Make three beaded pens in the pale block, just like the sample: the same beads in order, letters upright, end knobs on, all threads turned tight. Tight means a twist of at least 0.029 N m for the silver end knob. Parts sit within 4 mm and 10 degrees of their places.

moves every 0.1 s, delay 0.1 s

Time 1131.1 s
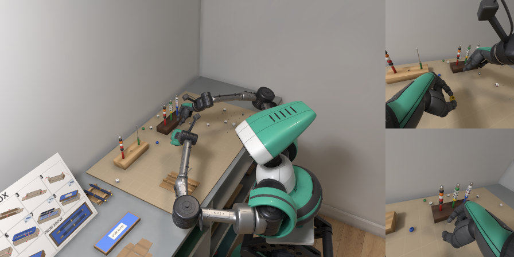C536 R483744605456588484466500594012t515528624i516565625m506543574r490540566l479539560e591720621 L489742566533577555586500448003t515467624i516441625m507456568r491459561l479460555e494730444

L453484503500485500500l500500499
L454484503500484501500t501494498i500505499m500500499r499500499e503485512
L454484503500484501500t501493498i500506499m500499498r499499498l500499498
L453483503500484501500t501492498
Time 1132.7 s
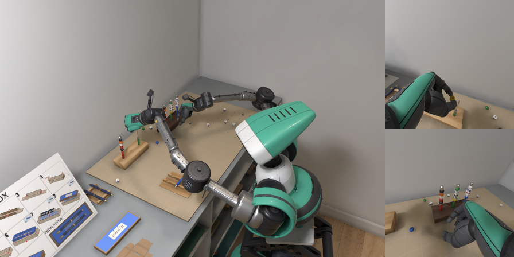C536 R483744605456588484466500594012t515528624i516565625m506543574r490540566l479539560e591720621 L432723570495576564600500508004t516467624i516441626m507456565r490458558l479459553e503715472

Li500504499m500500502
hold
hold
L501501505500497499500
L501503511501493499500
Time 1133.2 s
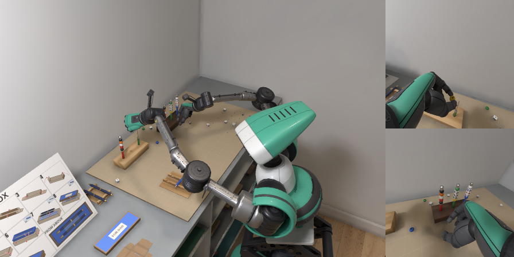C536 R483744605456588484466500594012t515528624i516565625m506543574r490540566l479539560e591720621 L432723570494576564600501508004t516467624i516441626m507456568r490459560l478460555e503715472

L502504514501492499500
L502504512501492499500
L501506508500494500500
L501509504500497500500
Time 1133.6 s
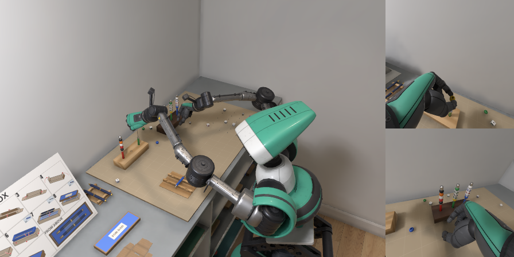C536 R483744605456588484466500594012t515528624i516565625m506543574r490540566l479539560e591720621 L432724575489576564598498519004t516467624i516441626m507456568r490459560l478460555e507715480

L500511501
L500511500
L501516500
L501523500
